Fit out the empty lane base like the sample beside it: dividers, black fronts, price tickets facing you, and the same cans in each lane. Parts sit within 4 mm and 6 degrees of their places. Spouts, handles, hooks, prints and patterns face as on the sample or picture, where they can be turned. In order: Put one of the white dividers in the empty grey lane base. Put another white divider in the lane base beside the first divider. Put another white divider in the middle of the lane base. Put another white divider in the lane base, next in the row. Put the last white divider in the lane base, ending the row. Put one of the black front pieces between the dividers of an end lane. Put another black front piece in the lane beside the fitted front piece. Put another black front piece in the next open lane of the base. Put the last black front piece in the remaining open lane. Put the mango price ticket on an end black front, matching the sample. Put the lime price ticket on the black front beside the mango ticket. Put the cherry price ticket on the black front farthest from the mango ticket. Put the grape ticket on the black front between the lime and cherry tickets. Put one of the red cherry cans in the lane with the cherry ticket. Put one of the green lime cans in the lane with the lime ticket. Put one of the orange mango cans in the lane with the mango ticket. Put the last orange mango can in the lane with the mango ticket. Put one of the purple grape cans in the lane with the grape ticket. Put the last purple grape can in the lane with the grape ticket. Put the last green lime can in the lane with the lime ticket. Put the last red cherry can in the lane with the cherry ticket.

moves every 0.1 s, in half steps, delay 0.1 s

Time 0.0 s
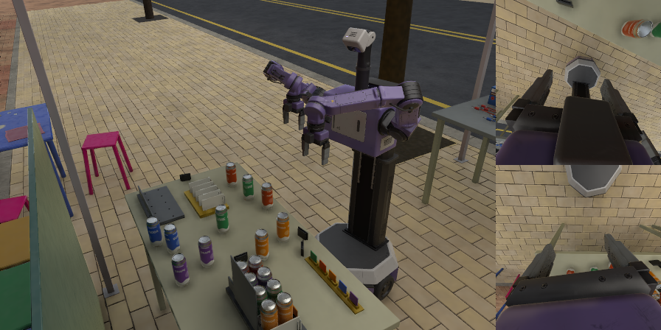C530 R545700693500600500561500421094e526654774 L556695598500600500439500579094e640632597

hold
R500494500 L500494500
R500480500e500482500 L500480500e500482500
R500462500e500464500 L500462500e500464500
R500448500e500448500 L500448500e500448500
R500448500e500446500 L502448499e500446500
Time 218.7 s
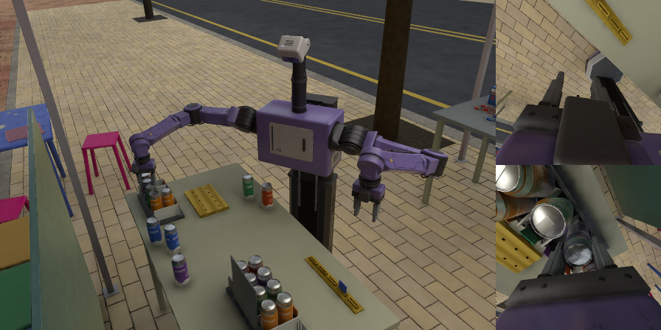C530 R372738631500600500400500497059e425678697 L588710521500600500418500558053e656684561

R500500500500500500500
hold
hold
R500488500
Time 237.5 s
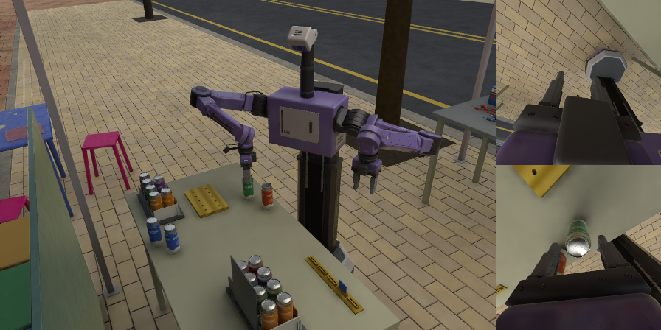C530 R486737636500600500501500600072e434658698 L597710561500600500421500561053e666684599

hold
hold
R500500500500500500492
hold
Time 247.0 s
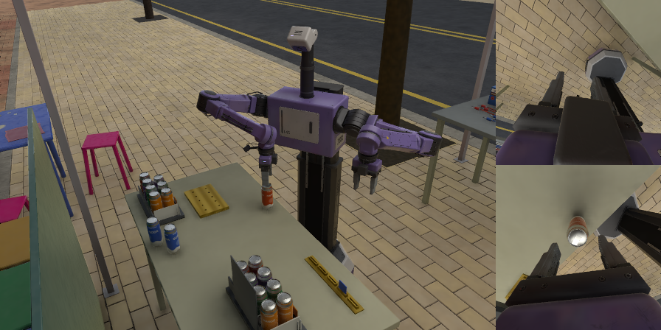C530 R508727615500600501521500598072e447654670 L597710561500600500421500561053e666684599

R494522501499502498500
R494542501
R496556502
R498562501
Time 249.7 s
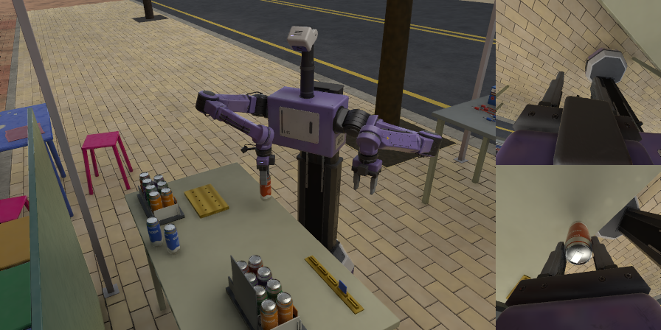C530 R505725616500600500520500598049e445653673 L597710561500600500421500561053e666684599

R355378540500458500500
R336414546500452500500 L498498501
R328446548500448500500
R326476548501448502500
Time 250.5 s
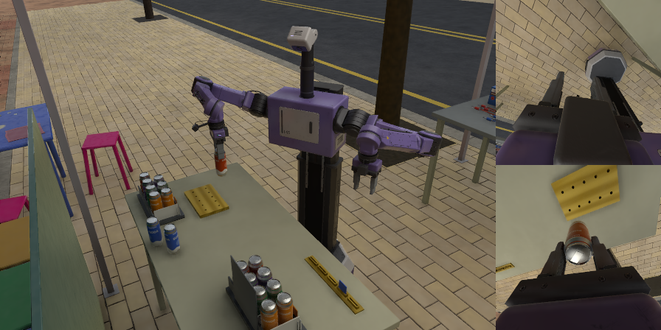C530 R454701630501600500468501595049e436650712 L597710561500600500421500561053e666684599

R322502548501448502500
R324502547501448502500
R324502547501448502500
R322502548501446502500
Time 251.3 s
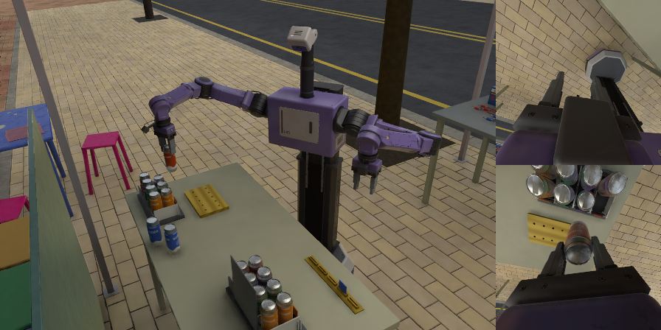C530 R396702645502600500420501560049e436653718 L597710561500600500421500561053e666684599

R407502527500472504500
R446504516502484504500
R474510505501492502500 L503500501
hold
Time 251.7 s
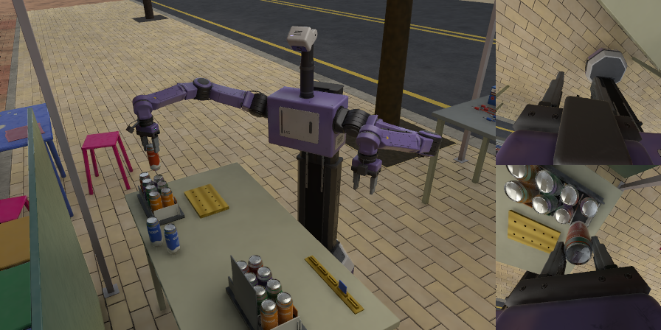C530 R378702650501600500410501544049e435653711 L597710561500600500421500561053e666684599

hold
R500500500
hold
hold
R499504503501494502500 L500500500
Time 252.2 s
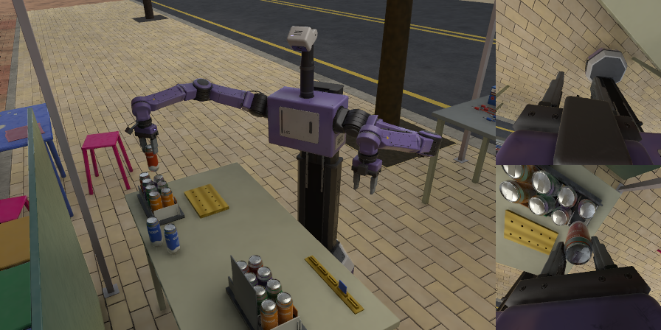C530 R377703650501600500410501543049e435653710 L597710561500600500421500561053e666684599

R499512503501490502500
R499534503501490502500
R501556502500494500500
R501580502
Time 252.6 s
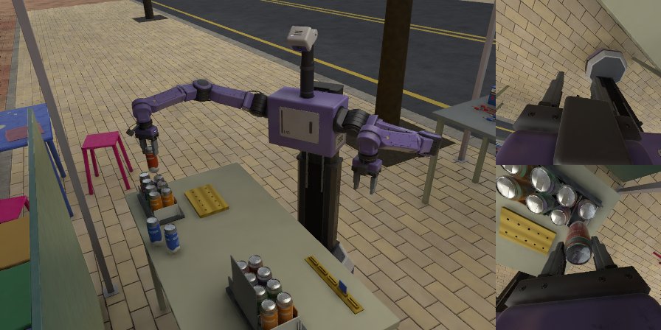C530 R377706651500600501408500539049e435654711 L597710561500600500421500561053e666684599

R502596499
R500602500
R500600500 L500500500
R501584502
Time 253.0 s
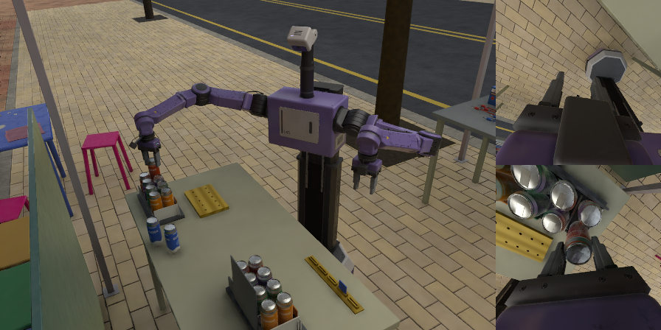C530 R377723651500600501408500538049e434659712 L597710561500600500421500561053e666684599

R501566502
R503550501
R503540501
R502526499
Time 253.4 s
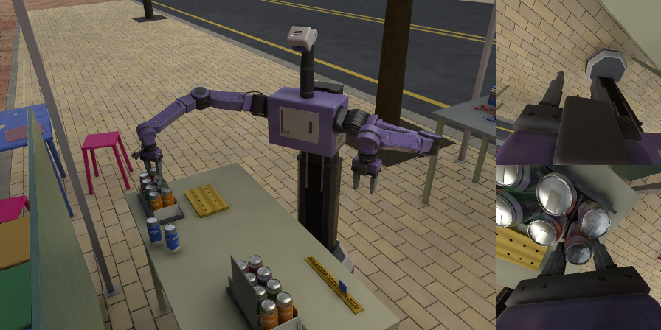C530 R377734651500600500408500538049e433664712 L597710561500600500421500561053e666684599

R500512500
hold
L500500500
R499502498
hold
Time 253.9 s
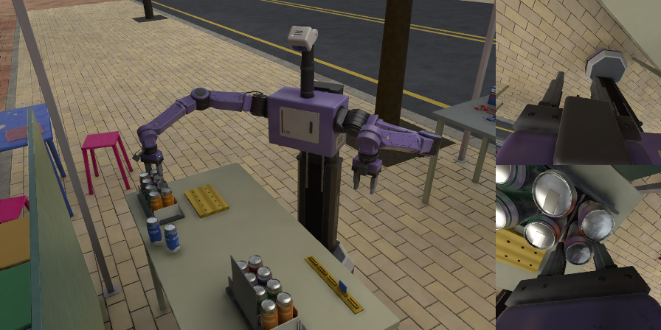C530 R377736651500600501408500538049e432665711 L597710561500600500421500561053e666684599

R499504498500500500510 L500500500
R500504500500500500504
hold
hold
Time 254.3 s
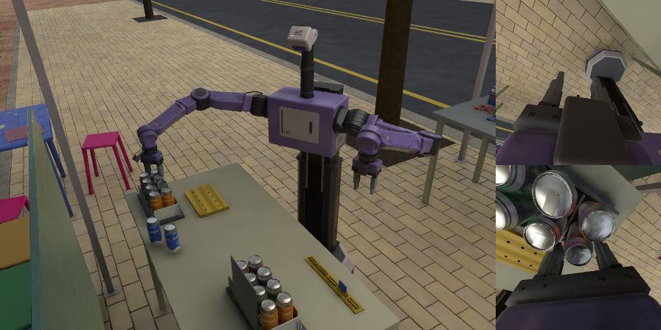C530 R377737650500600501408500538053e432665711 L597710561500600500421500561053e666684599

hold
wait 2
R500488500
R500472500
R500440500
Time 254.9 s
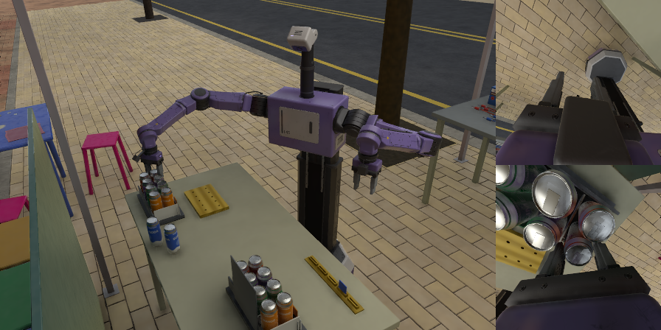C530 R377736651500600501408500538053e432665711 L597710561500600500421500561053e666684599

R501412502 L500500500
R503390503
R510386508500500500540
R528402522500502500540
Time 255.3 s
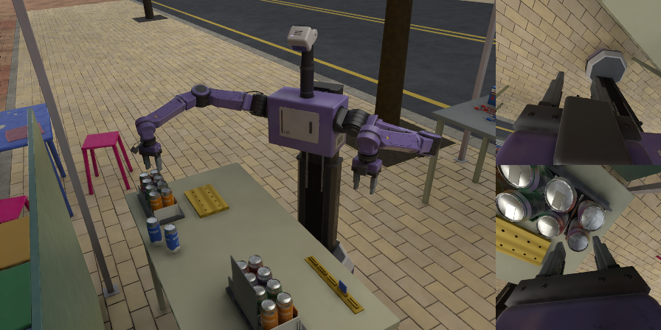C530 R377724651500600500408500538053e433661713 L597710561500600500421500561053e666684599

R548426542500502500537
R573456568500504500500e514524608
R594480587502506499500
R611496599501506497500
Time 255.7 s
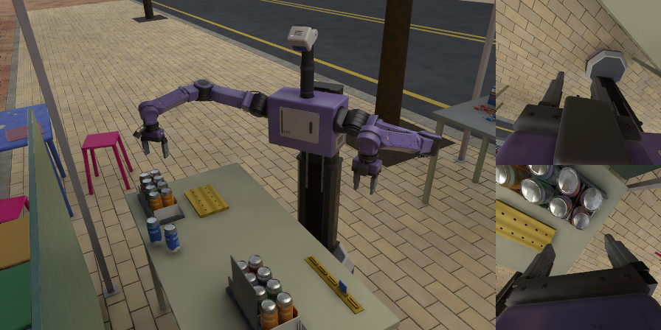C530 R384710657499600500408499539094e435658723 L597710561500600500421500561053e666684599

R617502598499506498500
R612502592499506498500e541632595
R597502579500506500500e545616570
R573500563e537570547
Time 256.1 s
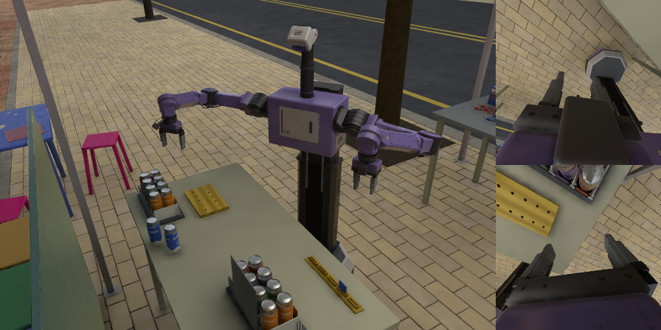C530 R402709673499600499409500542094e441677744 L597710561500600500421500561053e666684599

R549500546504504498500e528544531
R528500527e514516516
hold
hold
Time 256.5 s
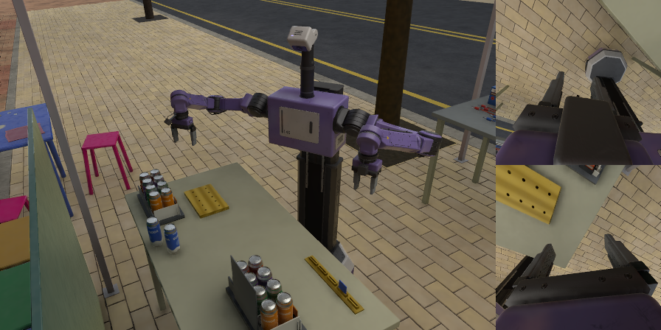C530 R412709681499600499410499544094e447687751 L597710561500600500421500561053e666684599

hold
hold
hold
hold
R499502498
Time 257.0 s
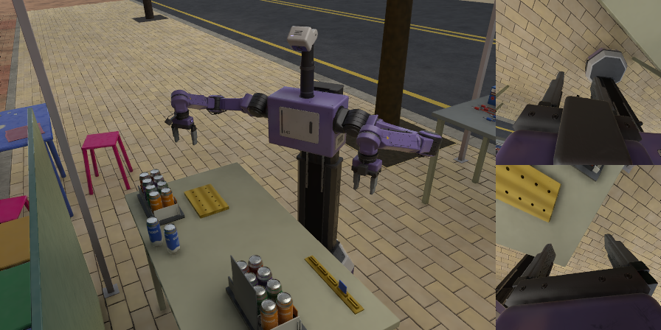C530 R413709682500600501410500544094e447687751 L597710561500600500421500561053e666684599

hold
hold
hold
hold
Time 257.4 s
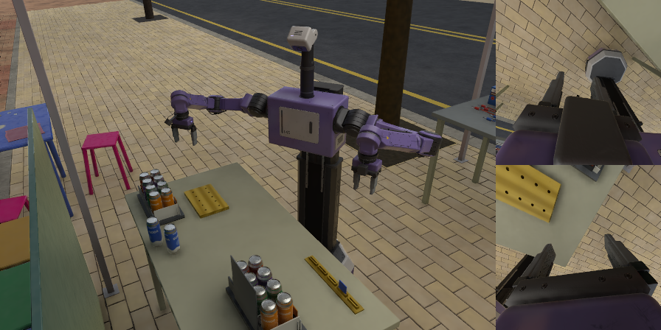C530 R413709682500600501410500544094e447687751 L597710561500600500421500561053e666684599

hold
hold
hold
R501500502
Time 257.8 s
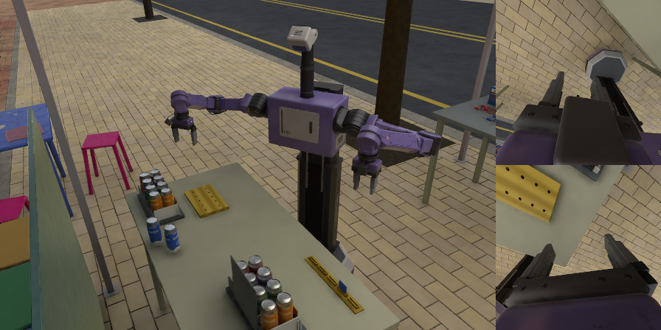C530 R413709682500600501410500544094e447687751 L597710561500600500421500561053e666684599

hold
hold
hold
hold
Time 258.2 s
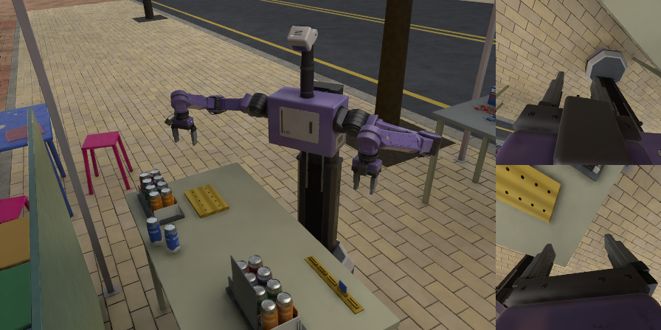C530 R413709682500600501410500544094e447687751 L597710561500600500421500561053e666684599

done
